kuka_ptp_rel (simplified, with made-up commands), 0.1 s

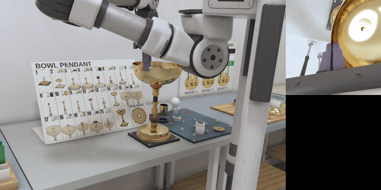R joints -33 108 66 139 63 84 -101, 443 -220 286, -1 -13 -99, -16 -98 13, 2. Torso joints 650. Base. Camera 179 738 425, 27 -93 -23, -96 -28 4

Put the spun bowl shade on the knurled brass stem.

PTP_REL {A1 -0.08, A2 -0.05, A3 -0.09, A4 0.05, A5 -0.03, A6 0.04, A7 0.01}
GRIP(21.6)
